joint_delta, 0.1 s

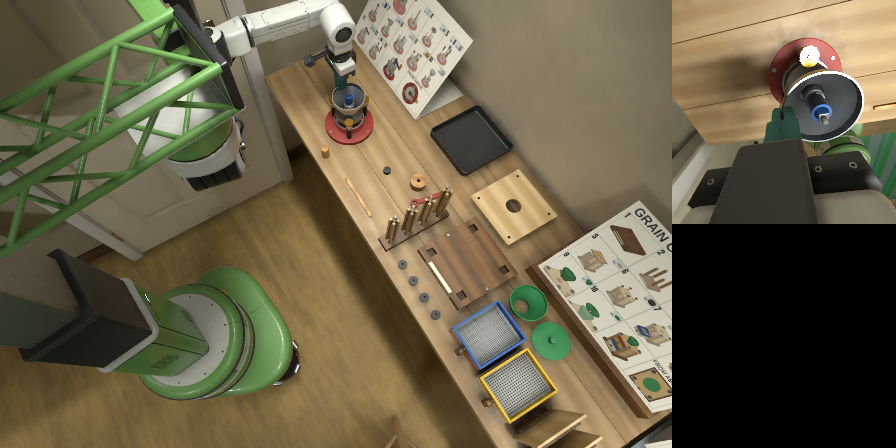R joints -71 74 92 85 -74 -87 -6, 791 220 153, 0 0 -100, -14 -99 0, 4. Torso joints 510. Base. Camera 295 -491 1203, 19 32 -93, 80 -60 -4

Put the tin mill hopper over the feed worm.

R500494502496505505503497 B500500500
